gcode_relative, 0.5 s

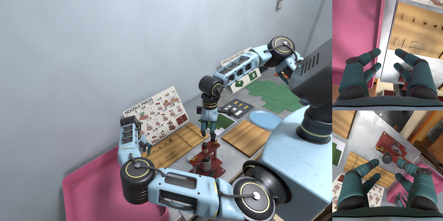R 355 58 305, -2 7 -100, -56 83 7, 36, tips 19 -25 131, 19 27 131, -19 25 132, -19 -25 131. L 564 330 175, 0 0 -100, 18 -98 0, 28, tips 18 22 131, 19 -22 131, -19 -23 131, -19 23 131. Base. Camera 11 429 832, 70 -37 -61, -57 -80 -17

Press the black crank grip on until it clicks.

T1 G91 G1 X-0.5 Y-0.1 Z0.3 A-0.5 B0.0 C0.1 S25.3
T1 M100 (thumb) 0.0 4.6 0.4
T1 M100 (index) 0.0 -4.7 0.0
T1 M100 (middle) 0.0 -6.1 -0.9
T1 M100 (ring) 0.0 6.2 -0.9
T2 G91 G1 X0.2 Y-0.2 Z0.0 A0.0 B0.0 C0.0 S28.5
